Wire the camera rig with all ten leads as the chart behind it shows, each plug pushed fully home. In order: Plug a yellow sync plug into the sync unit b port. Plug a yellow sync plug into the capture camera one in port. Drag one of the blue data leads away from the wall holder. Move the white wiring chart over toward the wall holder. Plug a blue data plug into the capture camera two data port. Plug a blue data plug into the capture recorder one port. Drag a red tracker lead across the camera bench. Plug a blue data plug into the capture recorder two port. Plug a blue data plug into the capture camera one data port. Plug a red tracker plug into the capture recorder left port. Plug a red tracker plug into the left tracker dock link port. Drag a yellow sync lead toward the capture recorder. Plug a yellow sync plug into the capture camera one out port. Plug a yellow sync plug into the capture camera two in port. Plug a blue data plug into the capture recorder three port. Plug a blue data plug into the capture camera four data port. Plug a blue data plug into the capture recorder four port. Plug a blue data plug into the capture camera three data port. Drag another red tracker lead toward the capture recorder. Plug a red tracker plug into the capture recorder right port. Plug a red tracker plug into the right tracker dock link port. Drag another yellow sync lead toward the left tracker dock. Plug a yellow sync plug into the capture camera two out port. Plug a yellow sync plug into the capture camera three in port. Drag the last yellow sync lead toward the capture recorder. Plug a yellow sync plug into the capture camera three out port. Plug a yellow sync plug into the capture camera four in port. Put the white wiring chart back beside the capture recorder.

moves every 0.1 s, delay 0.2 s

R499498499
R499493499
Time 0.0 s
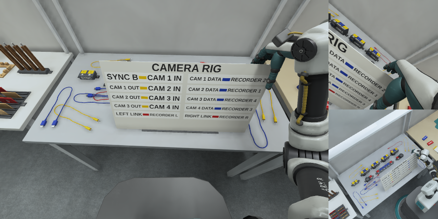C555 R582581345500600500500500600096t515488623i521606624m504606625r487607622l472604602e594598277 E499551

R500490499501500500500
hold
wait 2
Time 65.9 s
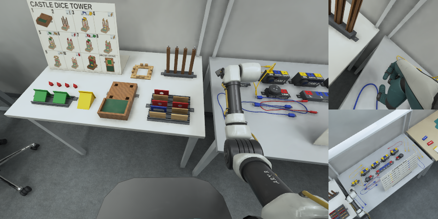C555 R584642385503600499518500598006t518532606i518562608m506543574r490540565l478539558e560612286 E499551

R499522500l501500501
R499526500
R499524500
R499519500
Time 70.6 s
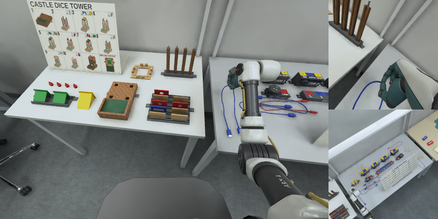C555 R583628378490599503496497600000t517539607i519552608m507545563r490543556l478542551e573611280 E499551

R499452469501478497500
R499452468502477495500
R498452466502475492500
R498453465503475490500
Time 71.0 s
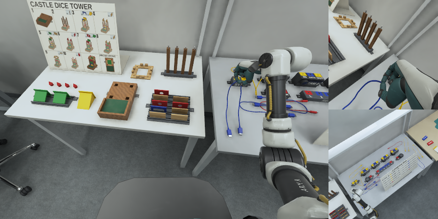C555 R583611366494600502468496595000t517539607i519552608m507545563r490543556l478542551e586606276 E499551

R497453465504474487500
R497452464505473484500
R499451463507471480500
R503453464508470477500
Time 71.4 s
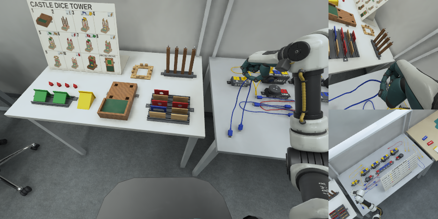C555 R583594353509599508438500578000t517539607i519552608m507545563r490543556l478542551e598598273 E499551

R516463468506473473500
R530474473504477471500
R543487480501482470500
R549496486499486471500
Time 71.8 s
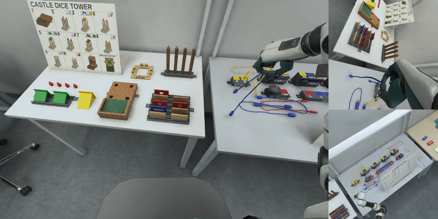C555 R589579342537590524417520553000t517539607i519552608m507545563r490543556l478542551e609586267 E499551

R550501491498489472500
R550503494497490473500
R550503495495490472500
R552503495494491471500
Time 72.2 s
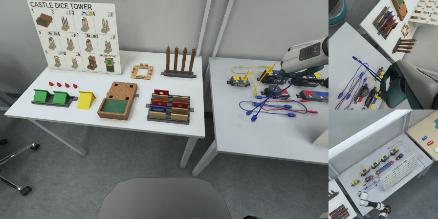C555 R609579338563572530423551538000t518539607i519552608m507545563r490543556l478542551e616580259 E499551

R553503495492493472500
R553503494492495473500
R549502493492497476500
R545501492492499479500
